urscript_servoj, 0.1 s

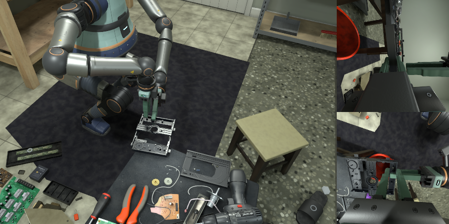R joints 95 66 -105 106 89 -80 28, 416 -330 62, 0 0 -100, -20 98 0, 20. L joints 58 -16 -110 49 81 18 81, 442 -317 14, 31 -94 -16, 3 -15 99, 20. Torso joints 8. Camera 766 -1006 865, -24 64 -73, 92 39 4
servoj([1.6637, 1.1464, -1.8361, 1.8436, 1.5595, -1.3912, 0.4895]) # right
rq_move(192) # right
servoj([1.0203, -0.2746, -1.9186, 0.8538, 1.4194, 0.3128, 1.4053]) # left
rq_move(191) # left
set_torso([0.008])

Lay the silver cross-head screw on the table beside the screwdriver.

servoj([1.6422, 1.1498, -1.8400, 1.8437, 1.5484, -1.3616, 0.4964]) # right
servoj([1.0193, -0.2742, -1.9191, 0.8540, 1.4178, 0.3174, 1.4061]) # left
rq_move(254) # left
